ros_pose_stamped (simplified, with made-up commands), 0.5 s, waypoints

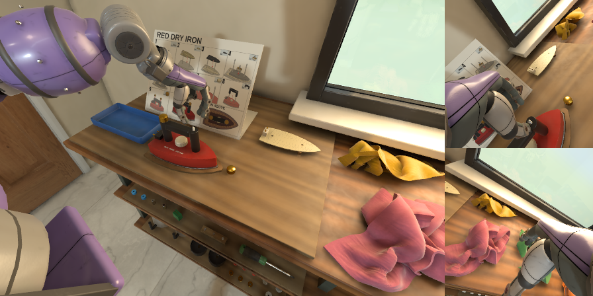R 462 -202 218, 0 0 -100, 100 0 0, 96, tips 15 -12 123, 21 106 124, 4 106 125, -13 107 122. L 447 386 176, 0 2 -100, -99 12 1, 35, tips 15 -22 124, 23 -72 125, 6 -72 126, -10 -40 66. Base. Head 41 43. Camera 175 54 457, 55 48 -68, 65 -76 0
right_pose: {position: {x: 0.4618, y: -0.2022, z: 0.2177}, orientation: {x: -0.707, y: -0.707, z: 0.000, w: 0.001}}
right_gripper: {position: 0.0960}
right_thumb: {thumb_x: 0.0150, thumb_y: -0.0120, thumb_z: 0.1231}
right_index: {index_x: 0.0211, index_y: 0.1057, index_z: 0.1242}
right_middle: {middle_x: 0.0040, middle_y: 0.1063, middle_z: 0.1253}
right_ring: {ring_x: -0.0125, ring_y: 0.1067, ring_z: 0.1216}
left_pose: {position: {x: 0.4472, y: 0.3860, z: 0.1759}, orientation: {x: -0.662, y: 0.749, z: 0.008, w: 0.005}}
left_gripper: {position: 0.0347}
left_thumb: {thumb_x: 0.0150, thumb_y: -0.0219, thumb_z: 0.1245}
left_index: {index_x: 0.0235, index_y: -0.0715, index_z: 0.1254}
left_middle: {middle_x: 0.0059, middle_y: -0.0715, middle_z: 0.1255}
left_ring: {ring_x: -0.0099, ring_y: -0.0403, ring_z: 0.0662}
base: {forward: 0.0000, left: 0.0000, turn_left: 0.000}
head: {pan: 0.713, tilt: 0.751}

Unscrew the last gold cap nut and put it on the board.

right_pose: {position: {x: 0.4615, y: -0.2020, z: 0.2182}, orientation: {x: -0.707, y: -0.707, z: 0.000, w: 0.000}}
left_pose: {position: {x: 0.4201, y: 0.4815, z: 0.1799}, orientation: {x: -0.662, y: 0.749, z: 0.004, w: 0.001}}
left_gripper: {position: 0.0352}
left_thumb: {thumb_x: 0.0150, thumb_y: -0.0212, thumb_z: 0.1245}
left_index: {index_x: 0.0233, index_y: -0.0713, index_z: 0.1254}
left_middle: {middle_x: 0.0058, middle_y: -0.0709, middle_z: 0.1256}
left_ring: {ring_x: -0.0099, ring_y: -0.0399, ring_z: 0.0662}
base: {forward: 0.0000, left: 0.0002, turn_left: 0.000}
head: {pan: 0.712, tilt: 0.751}
